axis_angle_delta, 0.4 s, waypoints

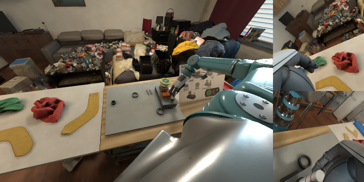R 253 -540 143, 1 0 -100, 17 98 0, 17, tips 15 31 124, 21 63 125, 4 62 125. L 449 249 526, 0 0 -100, -100 0 0, 96, tips 15 12 123, 21 -106 124, 4 -106 125. Head -42 45. Camera 104 -54 595, 53 -47 -70, -67 -75 0

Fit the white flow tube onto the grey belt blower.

right position: 0.0 -0.1 -0.7; rotation: -0.72 -0.23 -0.65 0.1; gripper: 0.1; thumb: 0.1 1.2 -0.4; index: 0.0 -0.8 -0.2; middle: 0.0 -0.6 -0.2
left position: 0.0 0.0 0.0; rotation: 0.00 0.09 1.00 0.1
head: 0.1 0.0
